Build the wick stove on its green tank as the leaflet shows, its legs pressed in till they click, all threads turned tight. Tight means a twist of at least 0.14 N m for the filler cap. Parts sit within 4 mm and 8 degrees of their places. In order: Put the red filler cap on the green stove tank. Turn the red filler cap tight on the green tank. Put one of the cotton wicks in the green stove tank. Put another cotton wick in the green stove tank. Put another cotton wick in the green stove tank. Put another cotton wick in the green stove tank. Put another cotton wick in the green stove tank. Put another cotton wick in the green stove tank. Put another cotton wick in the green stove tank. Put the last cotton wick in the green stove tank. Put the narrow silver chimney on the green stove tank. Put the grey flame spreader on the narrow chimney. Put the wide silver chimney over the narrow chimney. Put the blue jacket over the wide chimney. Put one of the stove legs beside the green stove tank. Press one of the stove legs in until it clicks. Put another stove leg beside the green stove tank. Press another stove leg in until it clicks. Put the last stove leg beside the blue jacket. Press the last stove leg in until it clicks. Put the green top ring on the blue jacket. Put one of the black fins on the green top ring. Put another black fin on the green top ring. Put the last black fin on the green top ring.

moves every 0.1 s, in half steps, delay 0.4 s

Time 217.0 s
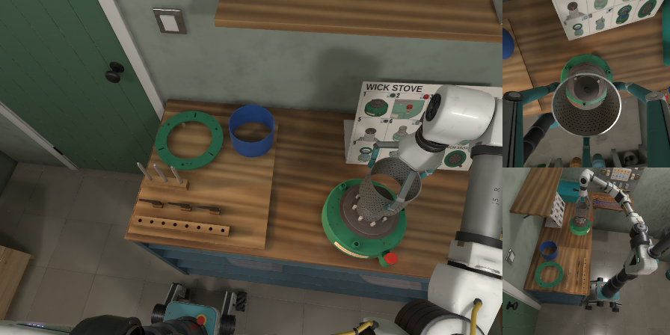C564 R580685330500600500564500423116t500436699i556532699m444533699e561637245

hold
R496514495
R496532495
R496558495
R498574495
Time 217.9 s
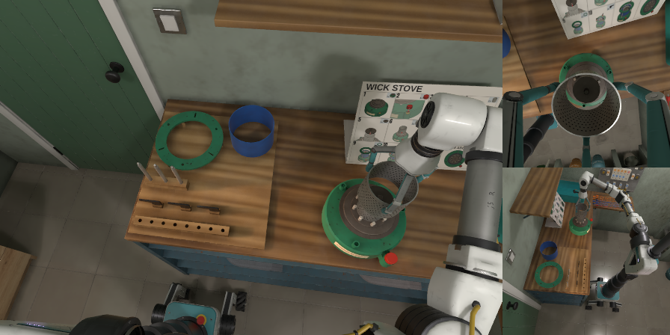C564 R580692329500600500564500423116t500436699i556532699m444533699e562638243

R497556497
R497540497
R497530497
R497524497
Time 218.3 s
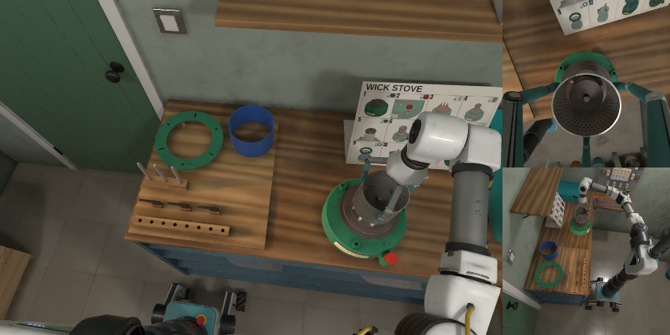C564 R580705329500600500564500423116t500436699i556532699m444533699e562640242

hold
R497508497t500510501i484492500m515492500
hold
hold
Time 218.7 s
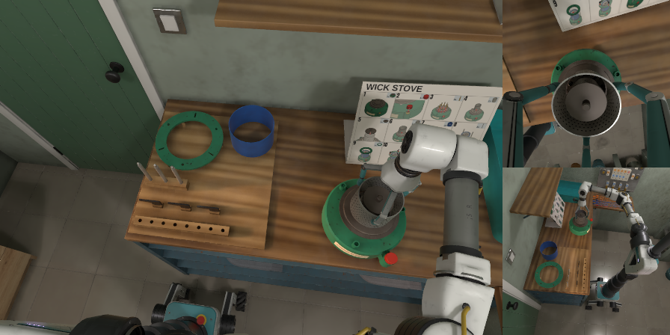C564 R580712329500600500564500423116t500436699i556532699m444533699e562641241

hold
Rt500508500i489494500m512494500
Rt500503500i496498500m504498500
Rt500499500i501500500m499500500
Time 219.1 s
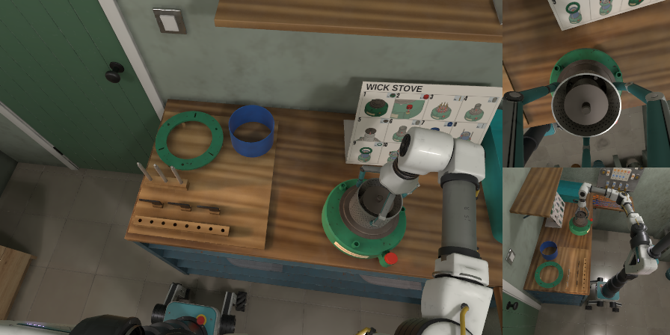C564 R580714329500600500564500423116t500436699i556532699m444533699e562641241

Rt500499500i501501500m499501500
Rt500498500i501501500m498501500
R497498499t500498500i502501500m498501500
Rt500494500i505502500m495502500
Rt500490500i509505500m491505500
Rt500486500i512507500m488507500
Rt500484500i514508500m486508500
Rt500483500i515508500m485508500
Rt500486500i512507500m488507500
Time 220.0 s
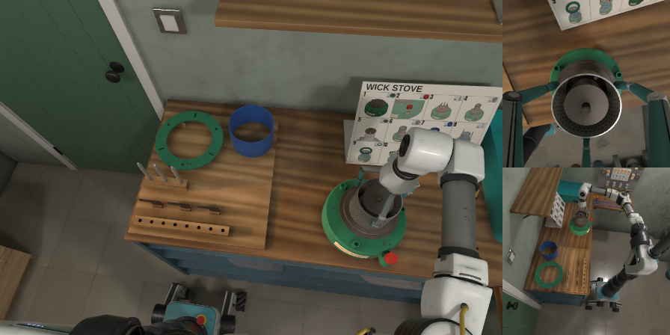C564 R580714329500600500564500423131t500428699i562536699m437536699e562641241

Ri507504500
hold
hold
hold
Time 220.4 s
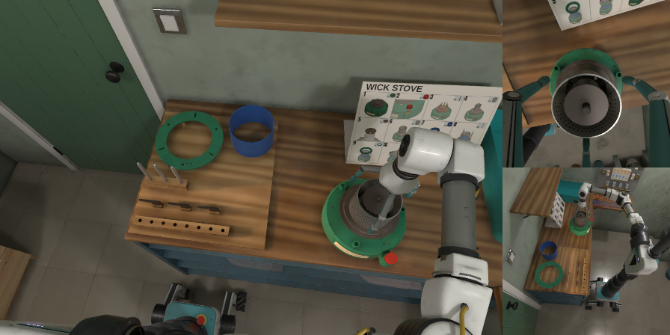C564 R580714329500600500564500423175t500406699i581547699m418547699e562641241

R497492497
R497474497
R497450497e502488504
R496434500e501486506
R492428501e500486511
R479434512
R461440526
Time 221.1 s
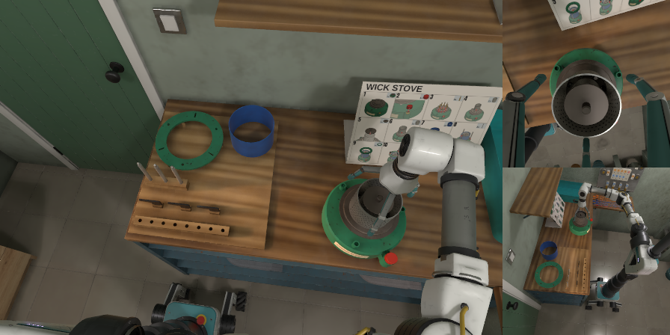C564 R580713329500600500564500423175t500403699i584548699m416548699e562641241

R434450547
R409458565
R388470579
R378478584
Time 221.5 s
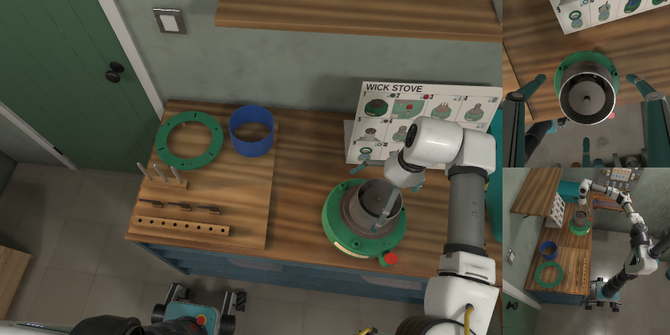C564 R579703330500600500564500423175t500403699i584548699m416548699e562639243

R369490585
R366498582
R363512577
R364524572e469512582
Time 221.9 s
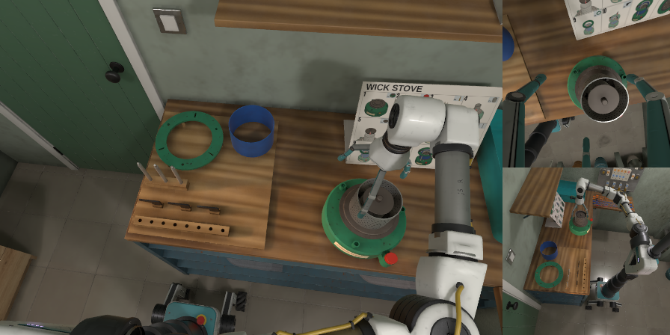C564 R566697340500600500564500423175t500403699i584548699m416548699e560639254

R369544565
R377558564
R385568571
R393572583
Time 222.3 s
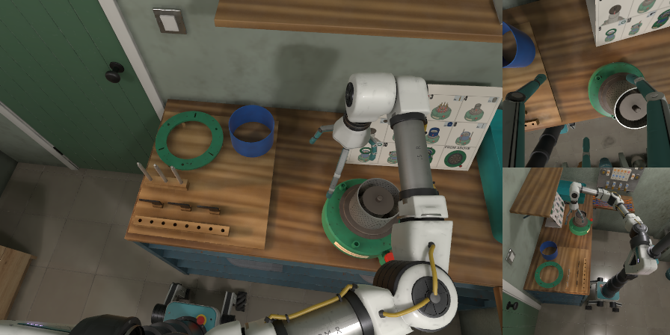C564 R547698353500600500564500423175t500403699i584548699m416548699e556641268

R398566594
R398560601
R398554605
R400550609
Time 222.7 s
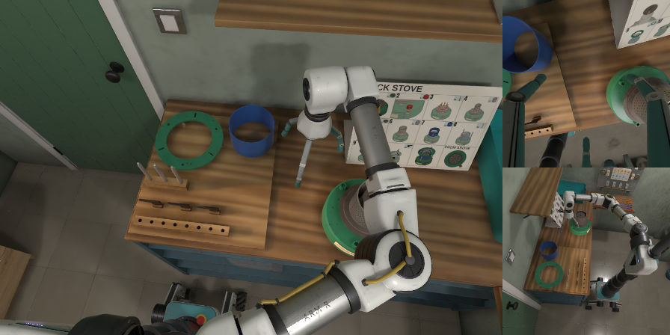C564 R529706364500600500564500423175t500403699i584548699m416548699e550644281

R399546611
R401542611
R402538608
R407534601
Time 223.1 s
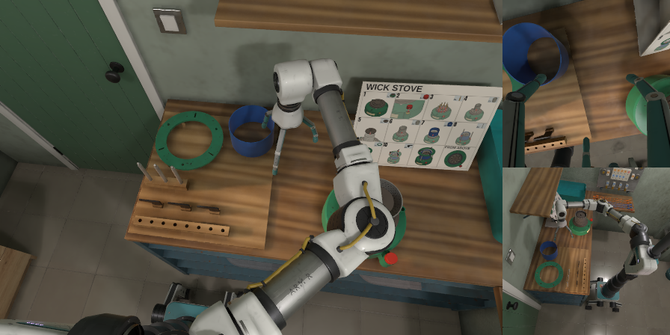C564 R514716380500600499564500423175t500403699i584548699m416548699e538648297

R422528585
R439520565
R461512540
R477506521
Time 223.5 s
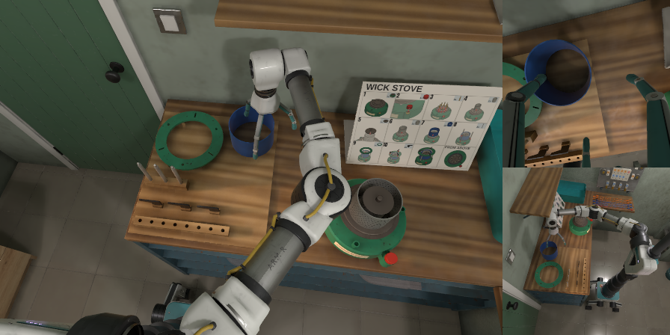C564 R499723397500600499564500423175t500403699i584548699m416548699e520650313

hold
hold
hold
hold
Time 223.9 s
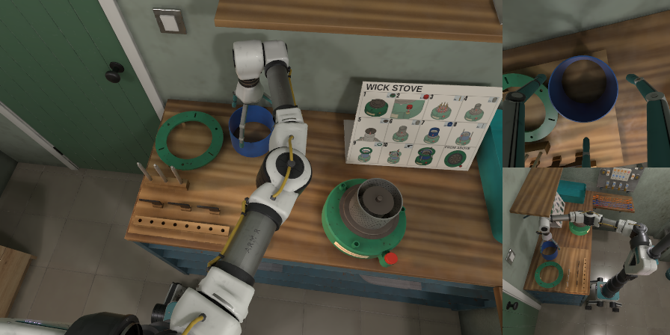C564 R491727408500600499564500423175t500403699i584548699m416548699e507650320

hold
R501510502
R504522505
R505536506
R502542504
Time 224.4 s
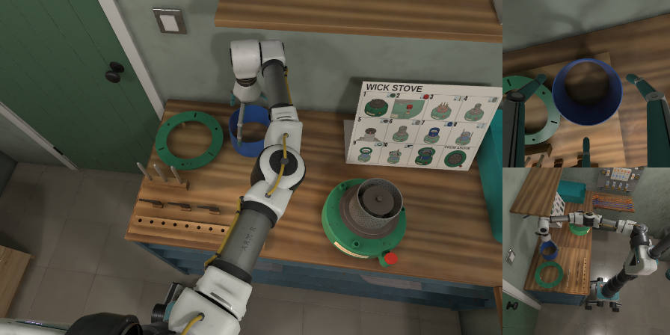C564 R490727409500600500564500423175t500403699i584548699m416548699e507650320

R500540500
R499536498
R498532496
R498528496
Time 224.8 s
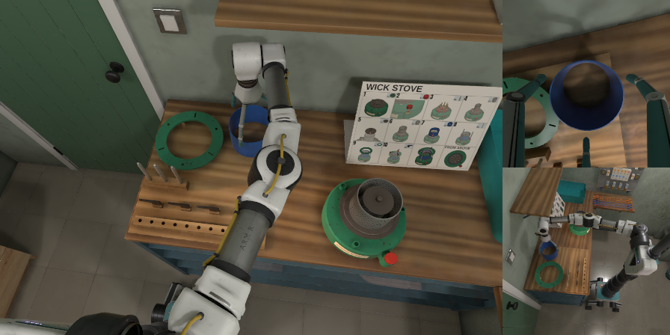C564 R491732410500600500564500424175t500403699i584548699m416548699e504652321

R497518497
hold
hold
hold
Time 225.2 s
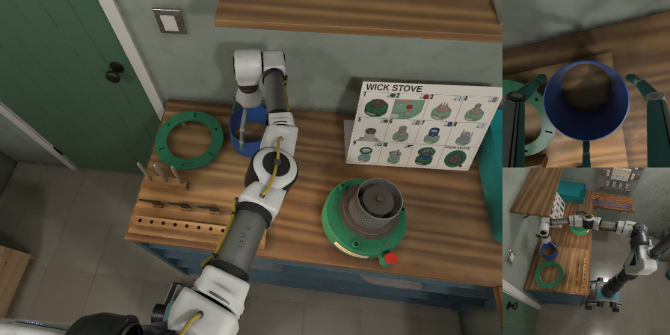C564 R491737410500600500564500423175t500403699i584548699m416548699e503655321

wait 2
Rt500503500i497498500m503498500
Rt500505500i495497500m505497500
Rt500505500
Rt500505500i495498500m504498500
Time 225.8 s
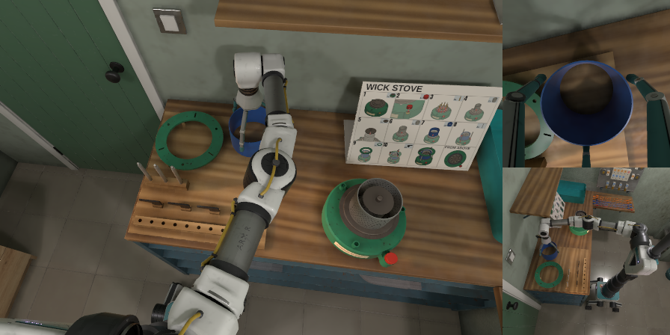C564 R491739410500600500564500423171t500408700i579546699m421546700e502655321

Rt500505500i495498500m504497500
Rt500505500i495497500m504497500
Rt500505500i496497500m504498500
Rt500501500i499499500m501500500
Rt500504501i493496502m507496502
Rt500509502i487493503m513492503
Rt500512503i483490504m517490504
hold
Ri484491503
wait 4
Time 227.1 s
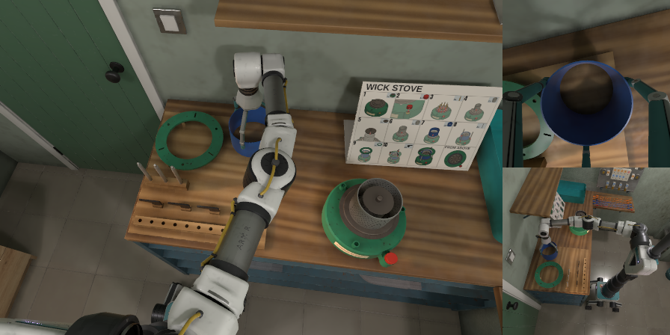C564 R491739410500600500564500423156t500416700i573543700m426543700e502655321

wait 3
R498498496
hold
hold
R499478494
R501460488
R511442475
R522434457
R541432431
R558434410
R571434394
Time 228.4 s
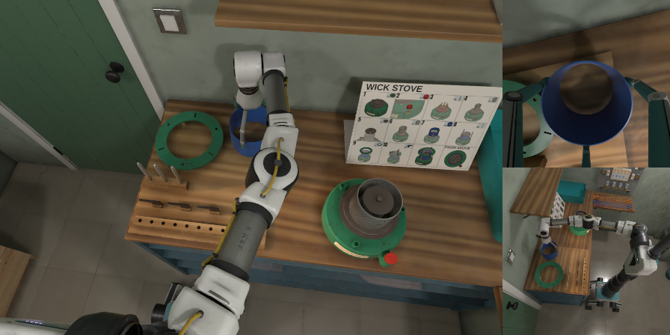C564 R492735409500600500564500424156t500416700i573543700m426543700e505654320

R576434387
R580432385
R582428389t500510502i483492503m517492503
R582422395
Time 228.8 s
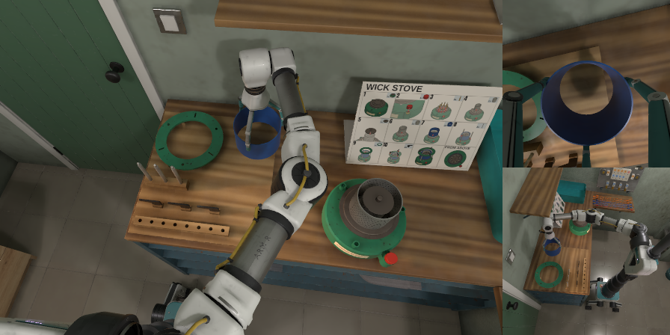C564 R499726398500600501564500423156t500416700i573543700m426543700e522651311

R583414401
R584408409
R584404414
R587402419
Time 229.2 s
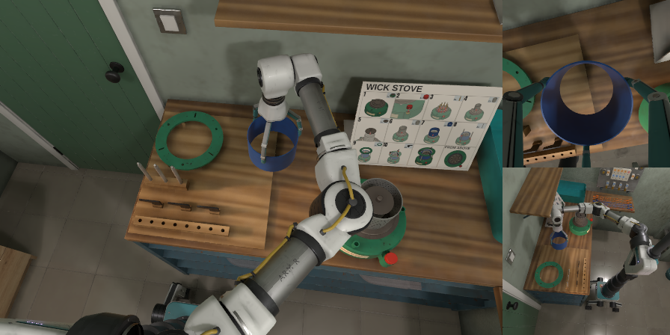C564 R512716381500600501564501423156t500416700i572543700m426543700e539648296

R589400425
R592400428
R598402430
R602410430
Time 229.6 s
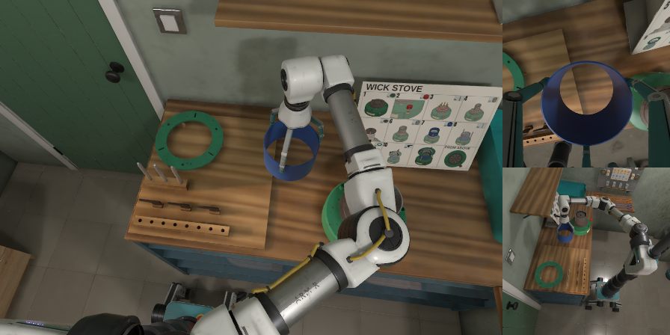C564 R525702368500600501564501423156t500416700i572543700m426543700e549643282

R609418429
R614434427
R619446422
R621464419
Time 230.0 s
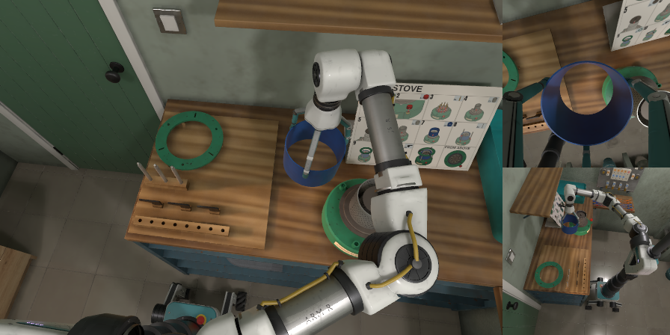C564 R540688357500600500564500423156t500416700i572543700m426543700e554638272

R622478416
R617494414
R610506418
R589512429
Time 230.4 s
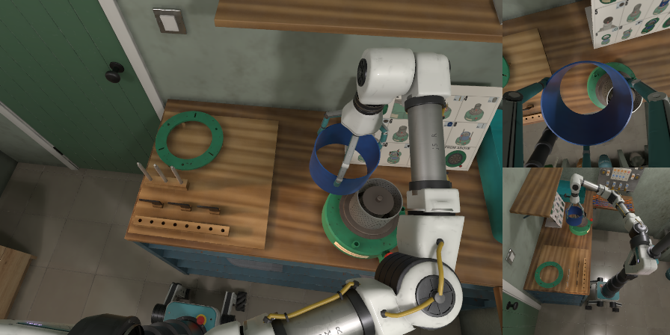C564 R557679346500600500564501424156t500416700i572543700m426543700e558635261

R569514445
R541514464
R520516480
R505516491
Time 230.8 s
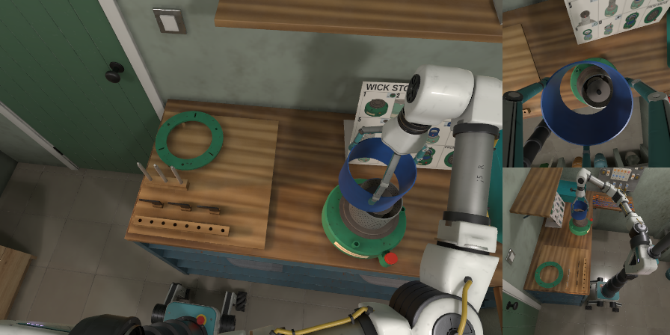C564 R575680334500600500564500423156t500416700i572543700m426543700e561635250

R498512496
hold
hold
hold
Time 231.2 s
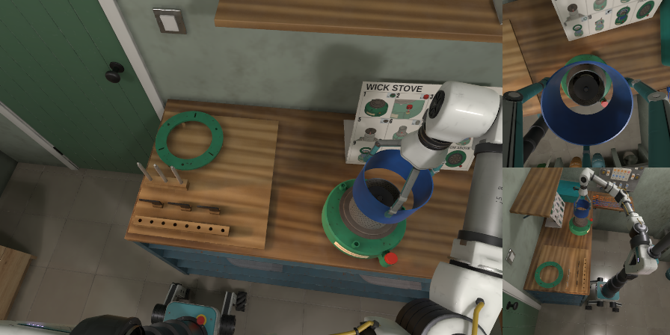C564 R580683329500600500564500423156t500416700i572543700m426543700e561636245

hold
hold
hold
hold
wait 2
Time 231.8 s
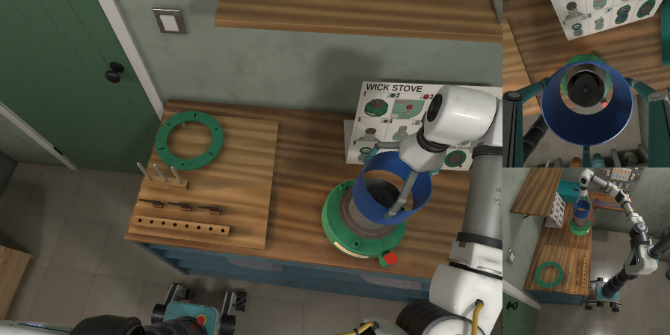C564 R580684329500600500564500423156t500416700i572543700m426543700e561636245

R493512499
R490532498
R490558498
R492576497
R495588498
R497592497
R497586497
R497576497
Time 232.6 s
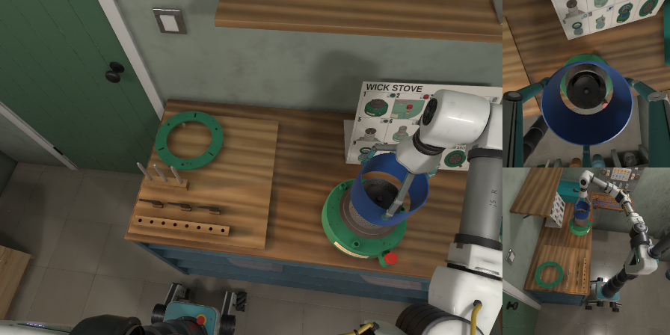C564 R580690329500600500564500424156t500416700i572543700m426543700e562637243

R497558497
R497542497
R497532497
R497526497
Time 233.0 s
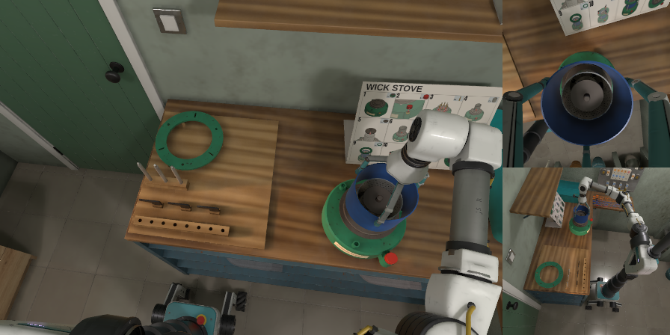C564 R580704329500600500564500423156t500416700i572543700m426543700e562639242

hold
Rt500509502i483493503
hold
hold
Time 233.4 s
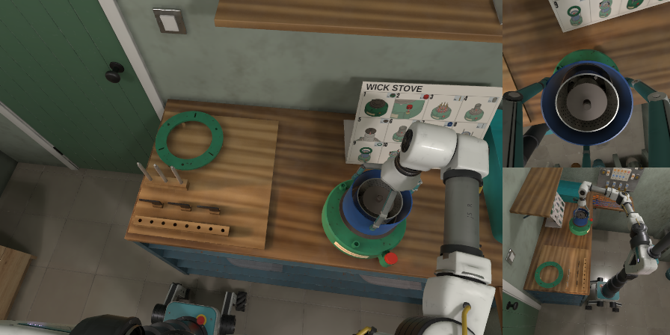C564 R580712329500600500564500423156t500416700i572543700m426543700e562641241

R497498497t500504501i491496502m509496502
Rt500499500i500499500m501500500
Ri501500500m499500500
Rt500498500i501501500m499501500
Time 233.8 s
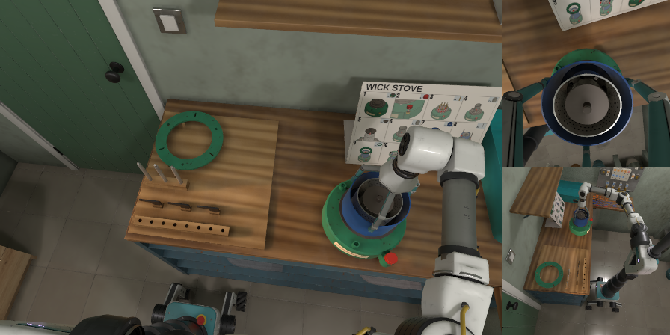C564 R579713329500600500564500423159t500415700i573544699m425544699e562641241

R497498499t500498500i501501500m498501500
Rt500498500i502501500
Rt500492500i507503500m493503500
Ri507503500m494503500
Rt500494500
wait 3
R497486497
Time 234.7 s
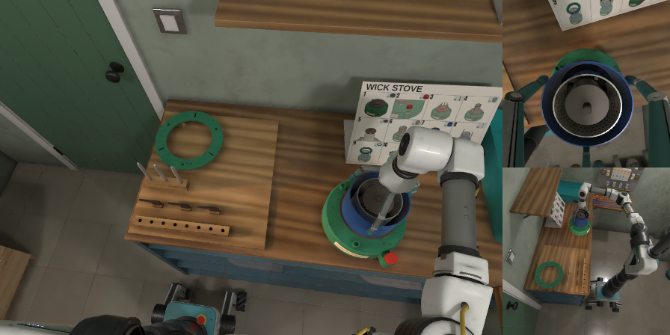C564 R580714329500600500564500423175t500405700i582548699m417548699e562641241

R497466497
R497448497
R497440497
R497448499
R497464499
hold
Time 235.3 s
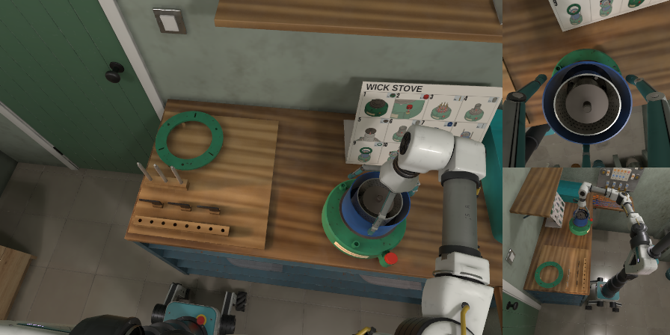C564 R580710329500600500564500423175t500405700i582548699m417548699e562640241

hold
hold
hold
R474484501t500502499i497498500m503498500
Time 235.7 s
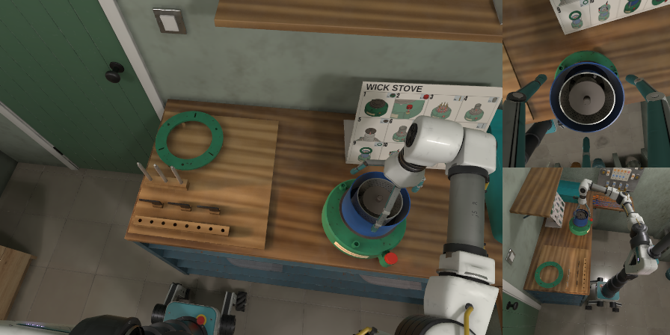C564 R580704329500600500564500423175t500405700i582548699m417548699e562639242

R448470506t500507499i493495500m508495500e501492506
R412454513t500511500i490493500m511494500e500492511
R384448519t500513500i490494500m510494500e500490520
R362454525t500513500i490494500m510494500
R349466526t500512500i490494500m510494500
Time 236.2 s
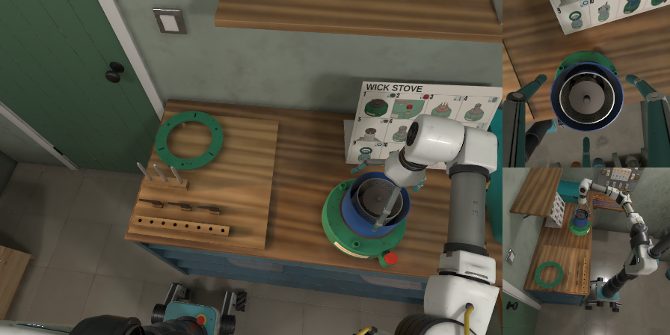C564 R578703330500600500564500423174t500406699i580547700m419547699e562639242

R343488527t500512500i490494500m510494500
R343504527t500512500i490494500m510494500
R342518525t500512500i490494500m511494500
R343526527t500512500i489494500m511494500
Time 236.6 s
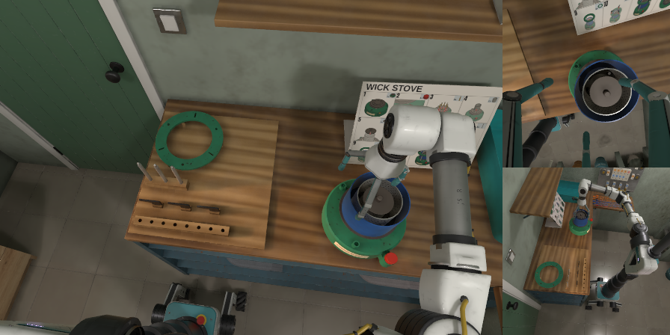C564 R562697333500600500564500423141t500423699i567538700m433539699e561638246

R341528526t500512500i489494500m511494500
R341526526t500512500i489494500m510494500e476512579
R339522527t500512500i490494500m510494500e473508582
R341518528t500512500i490494500m510494500e466508590
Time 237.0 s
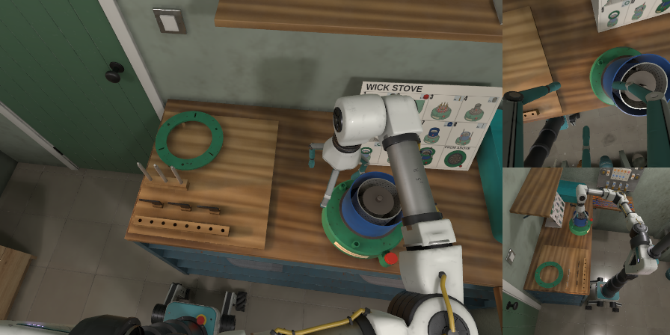C564 R539697338501600500564500423111t500439699i554531699m447531699e560640254

R341516528t500512500i490494500m510494500
R341512528t500512500i490494500m510494500
R339512527t500512500i490494500m510494500
R339510527t500512500i490494500m510494500
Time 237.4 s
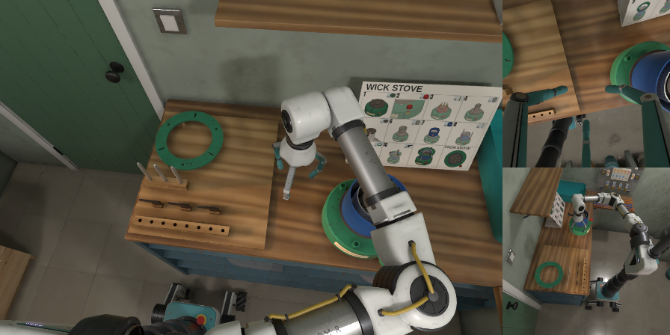C564 R518701342501600500564500423084t500452699i542524699m458524699e557641264

R339508527t500512500i489494500m510494500
R339508527t500505500i490495500m510494500
R339508527t500504500i496498500m504498500
R339508527t500501500
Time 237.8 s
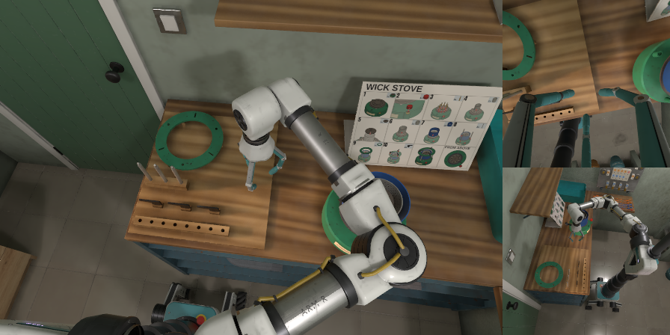C564 R491704348500600500564500423050t500470700i528516700m472516700e548643284

R340510528t500510497i490494496m510495496
R341514528t500501500i498499500m502499500
R348522527t500507498i491495497m509495497
R357528523t500496502i504502502m496502502
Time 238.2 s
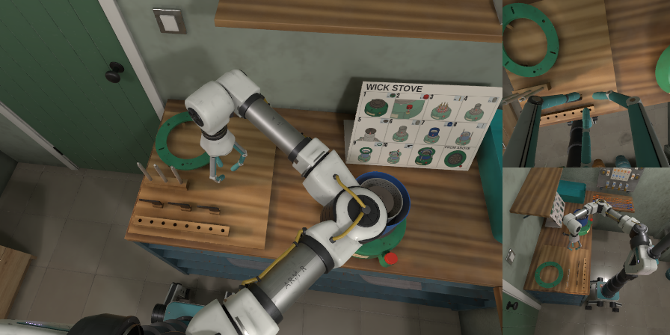C564 R467706353500600500564499423030t500479700i518511700m482511699e534646301

R381530518t500497501
R410528514
R442520508
R467512504
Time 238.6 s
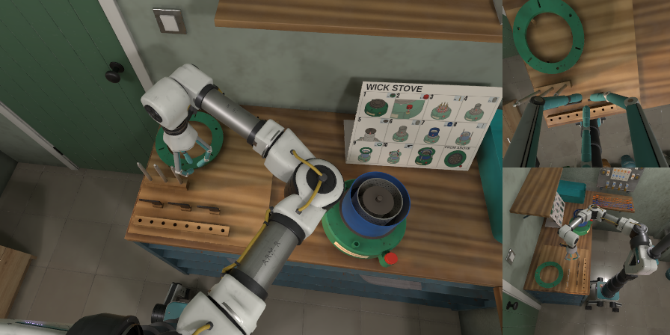C564 R444708358500600499564499423015t500485698i512507697m488507697e517648315

hold
hold
hold
hold
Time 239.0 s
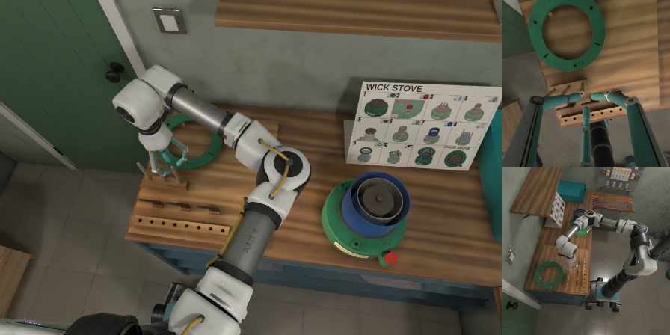C564 R431713360500600500564499423025t500481699i516509699m484510699e508650320

hold
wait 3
R499500498
hold
hold
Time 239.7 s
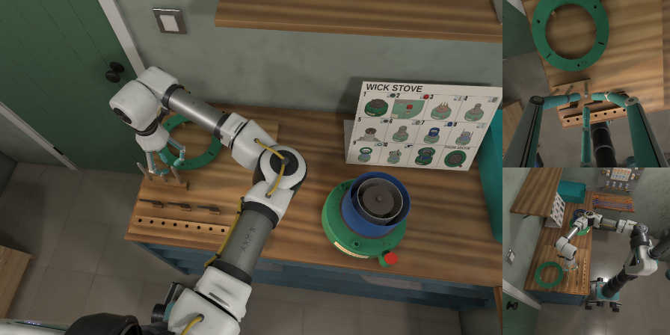C564 R429713361500600500564500423025t500481699i516509699m484510699e508650320

R498510501
R500524504
R500536504
R499540503
R498538501
R497532499
R497528499
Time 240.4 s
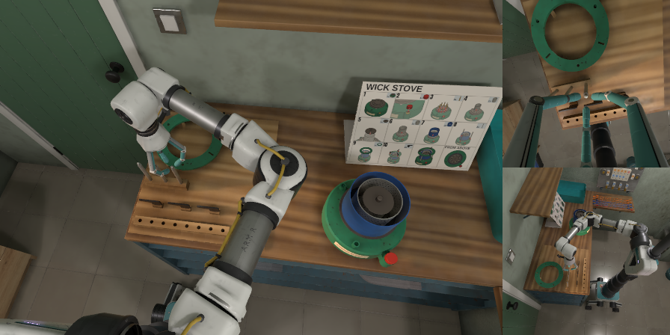C564 R430715361500600500564500423025t500481699i516509699m484510699e508651320

R497526499
hold
hold
hold
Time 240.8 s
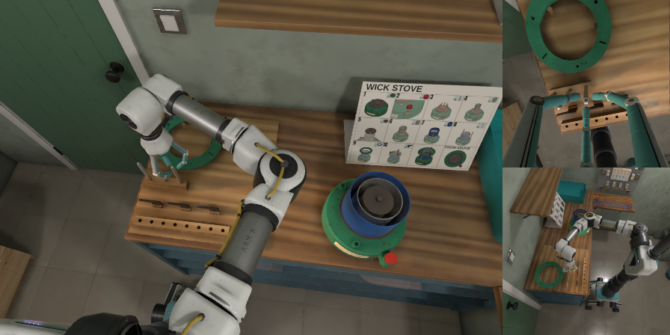C564 R430721362500600500564500423025t500481699i516509699m484510699e508654319

hold
hold
Rt500511500i491495500m509495500
hold
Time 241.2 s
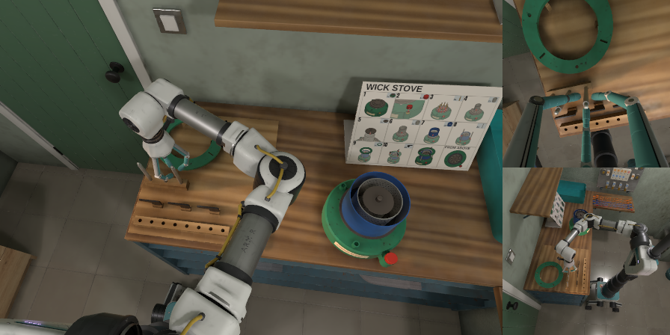C564 R430724362500600500564500423025t500481699i516509699m484510699e508655319

Ri493496500
Ri497498500
Rt500504499i495497499m506496499
Rt500505499i493496499m508495499
Rt500506499i492495498m510493498
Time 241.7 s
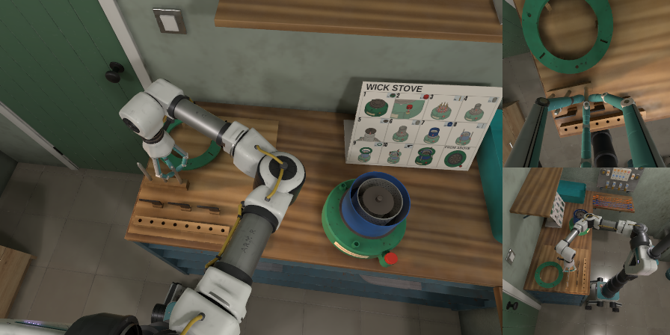C564 R430724362500600500564500423009t500490700i509505700m490506700e508655319

Rt500508498i490494497m511492497
Rt500509497i489494495m512492495
Rt500510496i487494494m513492493
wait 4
R497476497
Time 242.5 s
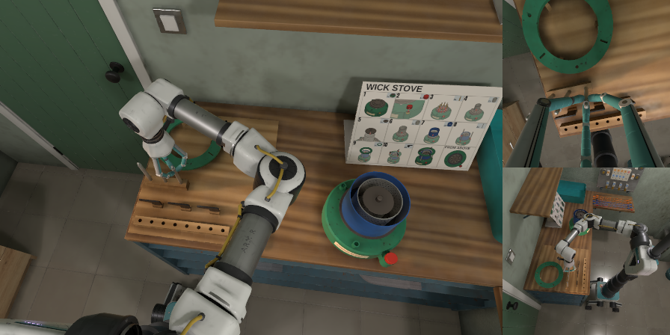C564 R430724362500600500564500423007t500490700i509505700m491505701e508655319

R497452497
R497428499
R498416496
R501416497
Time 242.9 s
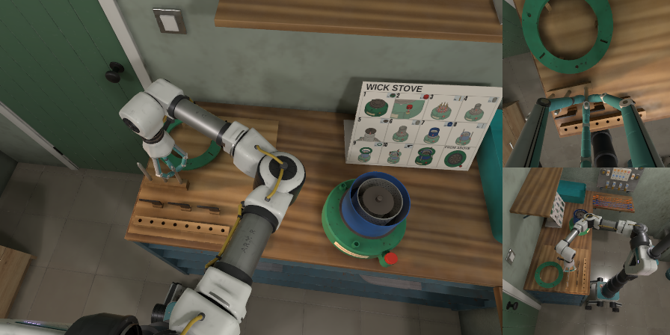C564 R430724362500600500564500423007t500491700i509505700m491505700e508655319

R505420498
R524432496
R546440495
R580450493500502500500
